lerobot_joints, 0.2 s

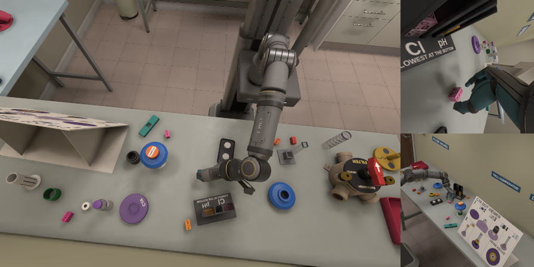R joints 15 55 7 56 -51 74 67, 562 -228 35, -38 -15 -91, 37 -93 0, 27, tips 13 11 105, 13 67 106, 5 36 62. Torso joints 499. Base. Camera 710 -254 680, -42 -1 -91, -9 100 3
{"j1.pos": 15.0, "j2.pos": 55.0, "j3.pos": 6.9, "j4.pos": 56.3, "j5.pos": -51.4, "j6.pos": 73.7, "j7.pos": 66.6, "grip.pos": 34, "thumb_x.pos": 12.6, "thumb_y.pos": 11.5, "thumb_z.pos": 104.6, "index_x.pos": 12.5, "index_y.pos": 66.5, "index_z.pos": 105.6, "middle_x.pos": 5.4, "middle_y.pos": 36.4, "middle_z.pos": 61.9, "t1.pos": 498.9, "forward.pos": 0.0, "left.pos": 0.0, "turn_left.pos": 0.0}

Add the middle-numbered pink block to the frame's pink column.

{"j1.pos": 14.7, "j2.pos": 55.1, "j3.pos": 6.3, "j4.pos": 59.0, "j5.pos": -52.1, "j6.pos": 71.5, "j7.pos": 68.7, "grip.pos": 34, "thumb_x.pos": 12.1, "thumb_y.pos": 11.7, "thumb_z.pos": 104.6, "index_x.pos": 12.6, "index_y.pos": 66.4, "index_z.pos": 105.5, "middle_x.pos": 5.4, "middle_y.pos": 36.5, "middle_z.pos": 61.4, "t1.pos": 498.9, "forward.pos": 0.0, "left.pos": 0.0, "turn_left.pos": 0.0}
